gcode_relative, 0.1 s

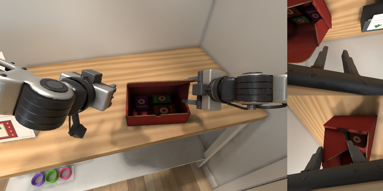R 440 -188 133, 66 31 -68, -74 11 -66, 61. L 420 79 205, 79 -21 -58, 39 90 20, 37. Base. Head -5 48. Camera 118 -7 484, 67 -6 -74, -9 -100 0

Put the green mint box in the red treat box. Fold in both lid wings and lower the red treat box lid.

T1 G91 G1 X0.0 Y0.0 Z0.0 A0.0 B0.0 C0.0 S56.8
T2 G91 G1 X2.1 Y-1.3 Z6.6 A2.5 B-0.2 C-3.3 S40.5
